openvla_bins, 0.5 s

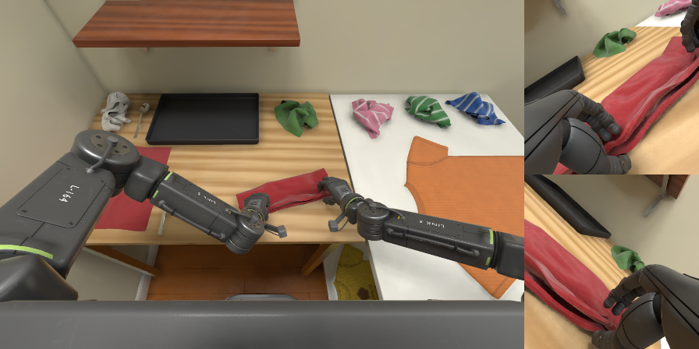R 192 61 703, -16 25 96, -25 -95 20, 27, tips 12 20 105, 18 59 105, 3 59 105, -11 59 102, -23 61 92. L 13 108 674, 23 41 88, 0 91 -42, 26, tips 12 -20 104, 18 -59 105, 3 -59 105, -11 -60 102, -23 -61 92. Base. Head 0 57. Camera 1502, 0 -54 -84

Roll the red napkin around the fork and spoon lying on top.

128 124 115 128 128 128 129 128 121 128 128 135 128 128 135 128 128 136 128 128 135 128 129 125 115 128 128 128 129 128 135 128 128 120 128 128 121 128 128 121 128 128 120 128 128 128 128 128 128
